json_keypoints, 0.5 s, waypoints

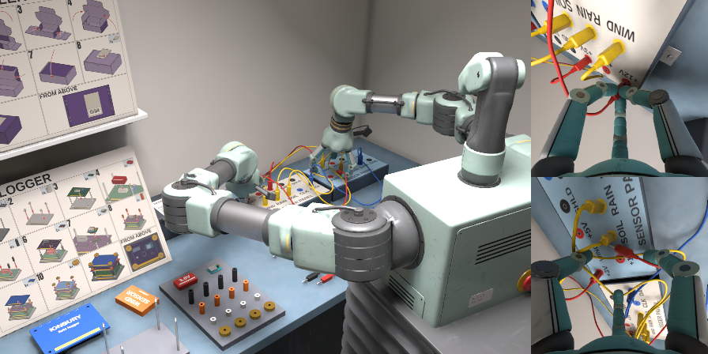R 696 -147 82, 26 -3 -97, -77 59 -23, 82, tips 0 -50 145, 40 23 147, -45 24 145. L 691 129 73, 57 -34 -75, -63 41 -66, 5, tips 0 8 144, 11 -5 144, -11 -5 145. Base. Camera -603 701 910, 78 -38 -49, -44 -90 0
{"right": {"points": [665.7, -142.7, 198.0, 736.0, -176.9, 93.6, 657.0, -116.6, 70.5], "thumb": [0.0, -50.3, 145.5], "index": [40.0, 23.2, 146.8], "middle": [-44.8, 23.6, 145.0]}, "left": {"points": [622.1, 169.9, 162.4, 682.8, 134.3, 64.3, 698.6, 124.1, 81.0], "thumb": [0.0, 7.9, 144.2], "index": [11.0, -4.5, 144.4], "middle": [-11.0, -4.5, 144.5]}, "base": [0.0, 0.0, 0.000]}

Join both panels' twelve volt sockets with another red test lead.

{"right": {"points": [678.1, -151.0, 206.9, 721.9, -160.7, 90.9, 666.2, -126.5, 85.5], "thumb": [0.0, -34.0, 144.6], "index": [21.2, 12.1, 142.2], "middle": [-24.1, 14.2, 143.1]}, "left": {"points": [622.7, 170.9, 158.9, 684.6, 133.7, 62.6, 697.2, 125.7, 75.9], "thumb": [0.0, 7.7, 144.7], "index": [-7.9, -0.6, 133.5], "middle": [8.0, 0.5, 133.6]}, "base": [0.2, -0.3, 0.000]}
